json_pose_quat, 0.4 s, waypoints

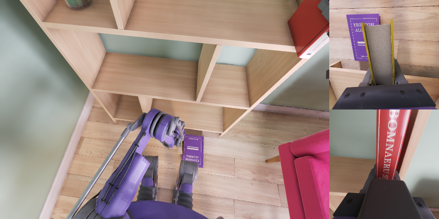R 518 -341 1031, 99 0 -14, 0 -100 0, 32. L 383 -53 165, -6 -13 -99, -12 99 -12, 32. Head 8 64. Camera 69 9 1269, 43 6 -90, 14 -99 0
{"right": {"position": [0.518, -0.341, 1.031], "rotation": [0.000, 0.756, 0.000, 0.655], "gripper": 0.032}, "left": {"position": [0.383, -0.053, 0.165], "rotation": [0.033, 0.057, -0.996, 0.064], "gripper": 0.032}, "head": [0.139, 1.119]}

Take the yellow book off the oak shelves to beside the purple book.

{"right": {"position": [0.517, -0.341, 1.031], "rotation": [0.001, 0.754, -0.001, 0.656], "gripper": 0.000}, "left": {"position": [0.389, -0.099, 0.167], "rotation": [0.030, 0.069, -0.995, 0.073], "gripper": 0.000}}
